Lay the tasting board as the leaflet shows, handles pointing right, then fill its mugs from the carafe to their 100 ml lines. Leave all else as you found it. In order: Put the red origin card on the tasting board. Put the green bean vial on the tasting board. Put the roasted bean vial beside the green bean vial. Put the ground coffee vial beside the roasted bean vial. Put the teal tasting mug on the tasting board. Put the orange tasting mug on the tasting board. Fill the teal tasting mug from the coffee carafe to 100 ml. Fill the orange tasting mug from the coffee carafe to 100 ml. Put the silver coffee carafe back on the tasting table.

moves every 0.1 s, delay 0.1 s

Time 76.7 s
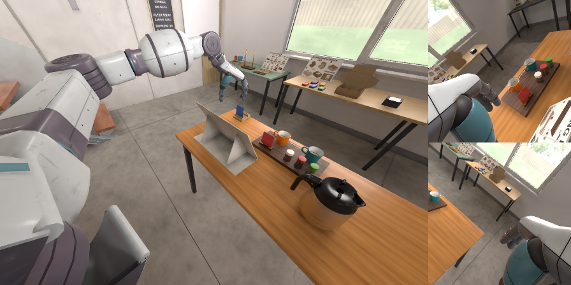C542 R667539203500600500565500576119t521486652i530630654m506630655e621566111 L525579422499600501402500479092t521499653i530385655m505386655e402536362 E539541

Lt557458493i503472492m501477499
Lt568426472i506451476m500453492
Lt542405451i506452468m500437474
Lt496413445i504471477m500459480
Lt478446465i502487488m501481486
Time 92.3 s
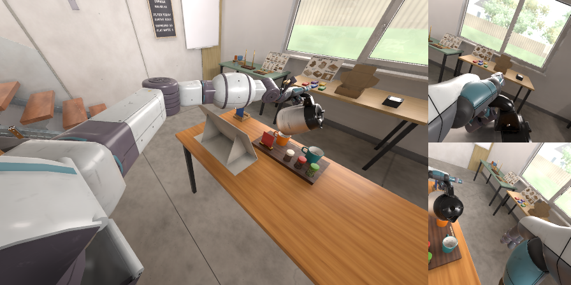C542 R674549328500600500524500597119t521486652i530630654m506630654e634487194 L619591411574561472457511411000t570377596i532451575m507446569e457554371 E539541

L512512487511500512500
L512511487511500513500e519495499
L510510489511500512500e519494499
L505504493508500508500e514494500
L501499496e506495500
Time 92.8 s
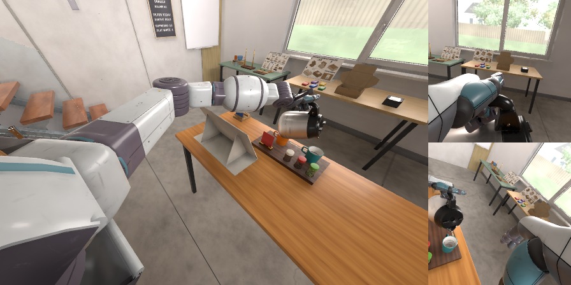C542 R674549328500600500524500597119t521486652i530630654m506630654e633486194 L624599406562577484454519413000t570377596i532451574m507446569e464554370 E539541

Le501495500
L497495499501500502500
hold
hold
hold
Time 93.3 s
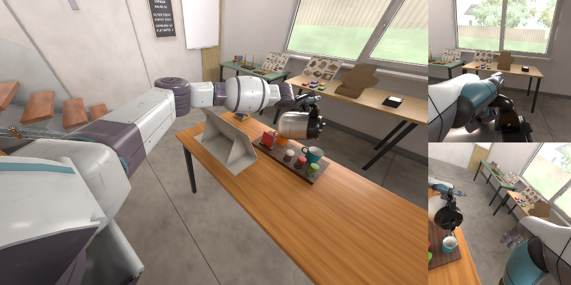C542 R674549328500600500524500597119t521486652i530630654m506630654e634487194 L624599406562577484454519413000t570377596i532451574m507446569e465554370 E539541

L500495497502500503500
L501496496503500505500
L501496496
hold
hold
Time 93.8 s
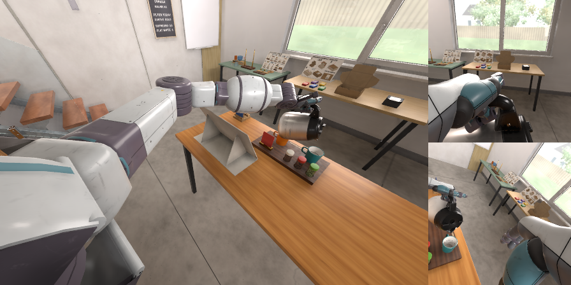C542 R674549328500600500524500597119t521486652i530630654m506630654e633487194 L625600405559579486453520414000t570377596i532451574m507446569e466553370 E539541

hold
hold
hold
hold
L498494498
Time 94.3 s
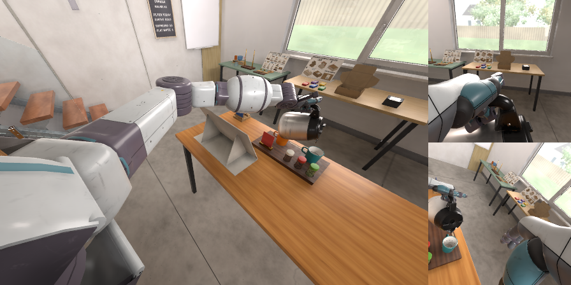C542 R674549328500600500524500597119t521486652i530630654m506630654e633487194 L625600405559579486453520414000t570377596i532451574m507446569e466553370 E539541

hold
hold
L498494499501500502500
hold
hold
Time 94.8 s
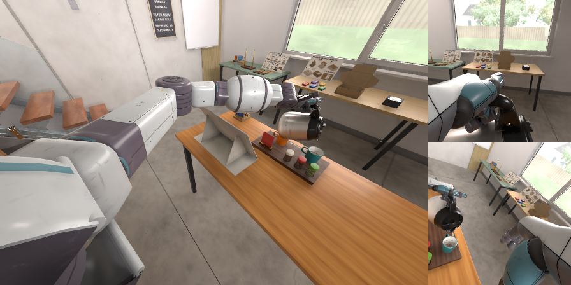C542 R674549328500600500524500597119t521486652i530630654m506630654e634487194 L625599405559579486453520414000t570377596i532451574m507446569e466553370 E539541

hold
hold
L500496498503500503500
L500497498504500504500e505495500
L500497498e504495500
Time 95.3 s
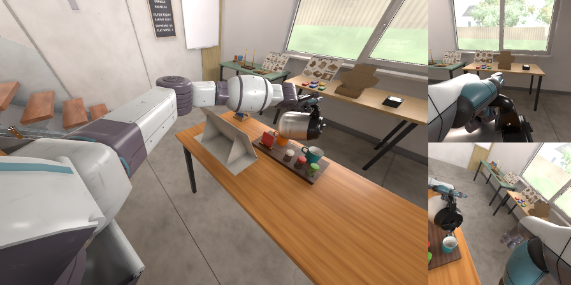C542 R674549328500600500524500597119t521486652i530630654m506630654e634487194 L625600405558581488453521414000t570377596i532451574m507446569e467553370 E539541

L499495499502500503500e502495500
Le501495500
Le500495500
Le499495500
Le499495500
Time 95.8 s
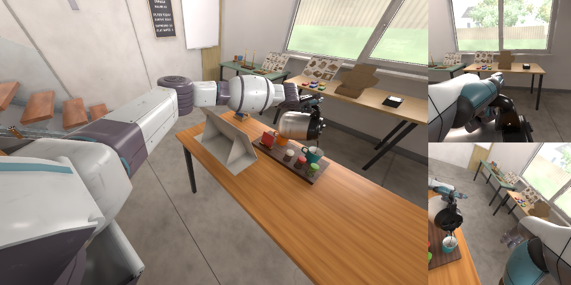C542 R674549328500600500524500597119t521486652i530630654m506630654e634487194 L625600405557581489452522415000t570377596i532451574m507446569e467553370 E539541

Le499495500
Le499495500
Le499495500
Le500495500
L499495498501500502500e501495500
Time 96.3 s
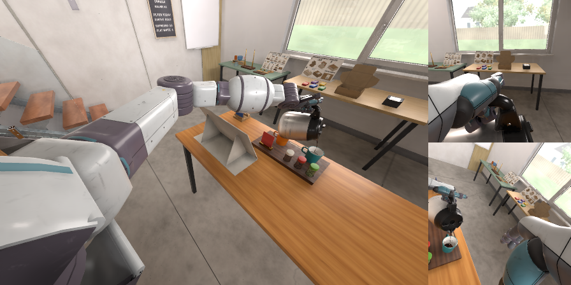C542 R674549328500600500524500597119t521486652i530630654m506630654e633487194 L625600405557581489452522415000t570377596i532451574m507446569e467553369 E539541

L499496498502500503500e503494500
L500496498e503494500
L499495498502500503500e502494500
Le501495500
Le501495500
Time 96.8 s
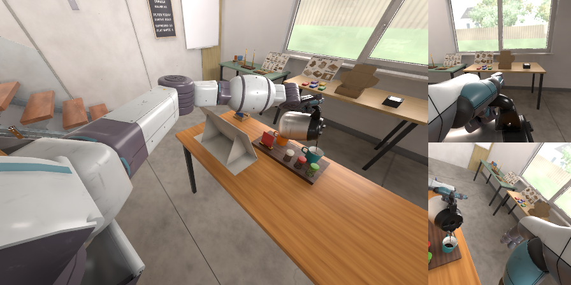C542 R674549328500600500524500597119t521486652i530630654m506630654e633487194 L625601405555583490452522415000t570377596i532451574m507446569e468552369 E539541

Le501495500
Le502495501
Le501495501
Le500496500
Le500495500
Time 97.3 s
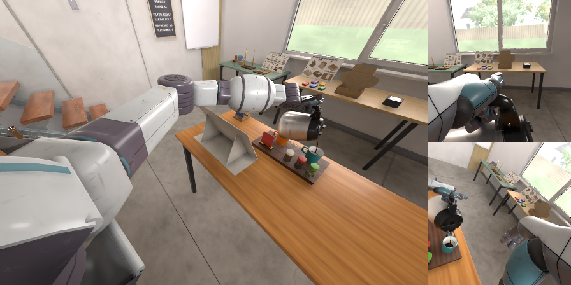C542 R674549328500600500524500597119t521486652i530630654m506630654e633486194 L625600405555583490452522415000t570377596i532451574m507446569e468552369 E539541

Le501495500
Le501496500
L500495498502500503500e503495500
L500495498503501503500e504494500
Le503495500
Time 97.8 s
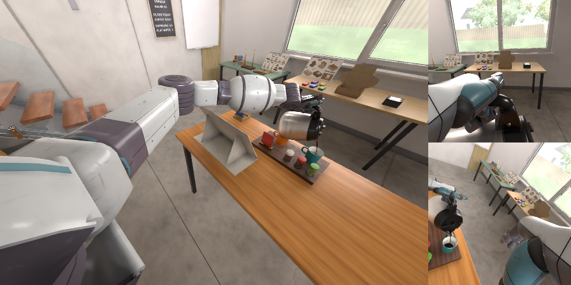C542 R674549328500600500524500597119t521486652i530630654m506630654e634487194 L626601405554583491451523416000t570377596i532451574m507446569e469552369 E539541

L499495499501500502500e501494500
Le501495500
Le501496500
Le500495500
Le500495500
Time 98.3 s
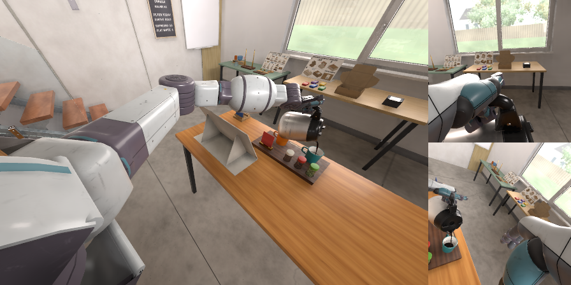C542 R674549328500600500524500597119t521486652i530630654m506630654e633486194 L626601405554584491451523416000t570377596i532451574m507446569e469552369 E539541

Le500496500
Le500495500
Le500495500
Le500495500
L499495498502500502500e502495500
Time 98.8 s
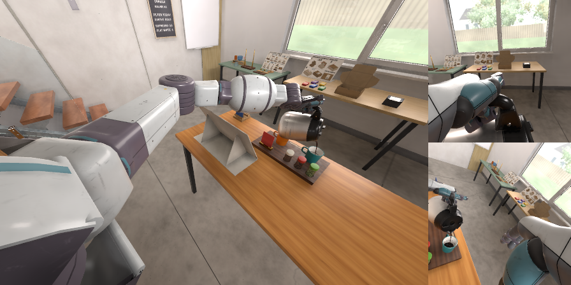C542 R674549328500600500524500597119t521486652i530630654m506630654e633487194 L626601405554584491451523416000t570377596i532451574m507446569e469552369 E539541

L500495498503500503500e503494500
Le503495500
Le502495500
Le501495500
Le501495500
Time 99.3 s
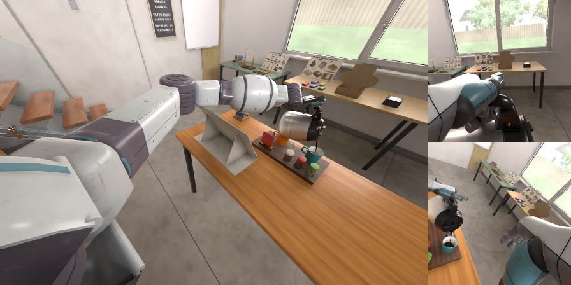C542 R674549328500600500524500597119t521486652i530630654m506630654e633487194 L626601405553584493451524416000t570377596i532451574m507446569e470552369 E539541

Le501496500
Le500496500
Le501495500
Le501495500
Le501495500
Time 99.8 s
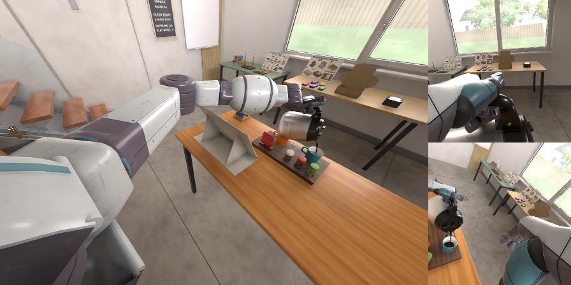C542 R674549328500600500524500597119t521486652i530630654m506630654e633487194 L626601405553584493451524416000t570377596i532451574m507446569e470552369 E539541

L498495498e500496500
Le499496500
L498495499e501495501
L498494500e501494501
Le500495500
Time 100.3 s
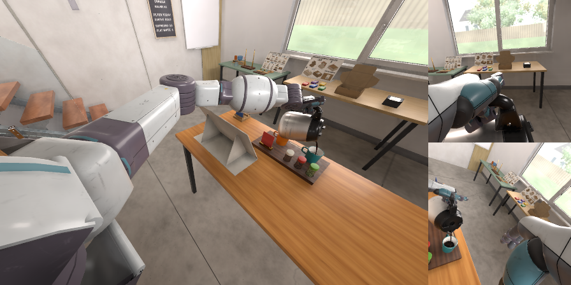C542 R674549328500600500524500597119t521486652i530630654m506630654e633486194 L626601404553584493451524416000t570377596i532451574m507446569e469551369 E539541

Le500495500
Le501495500
Le501496500
Le500495500
Le500495500
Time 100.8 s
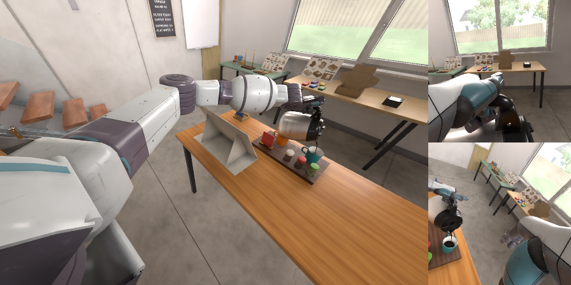C542 R674549328500600500524500597119t521486652i530630654m506630654e633486194 L626601405553584493451524416000t570377596i532451574m507446569e469551369 E539541

Le501496500
Le500496500
Le500495500
Le500496500
Le500495500
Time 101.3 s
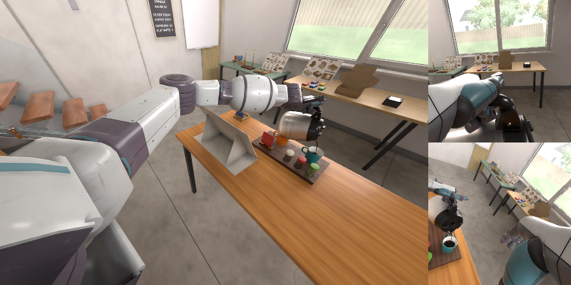C542 R674549328500600500524500597119t521486652i530630654m506630654e633487194 L626601405553584493451524416000t570377596i532451574m507447569e469552369 E539541

Le500495500
Le500495500
L498495499e500495500
Le500495500
hold
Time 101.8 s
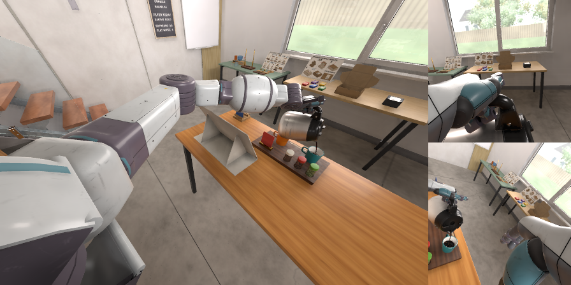C542 R674549328500600500524500597119t521486652i530630654m506630654e633487194 L626601405553584493451524416000t570377596i532451574m507447569e469552369 E539541

hold
hold
hold
hold
hold
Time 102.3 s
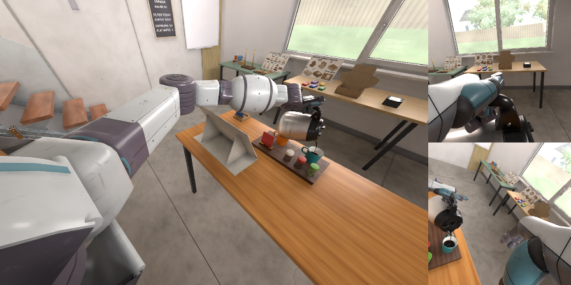C542 R674549328500600500524500597119t521486652i530630654m506630654e633487194 L626601405553584493451524416000t570377596i532451574m507447569e469552369 E539541

L494490503497501497500e493498502
L490486507493501493500e484500502
L486484510490500491500e479502502
L486484509491500491500e482501502
L491488505494500494500e488499501
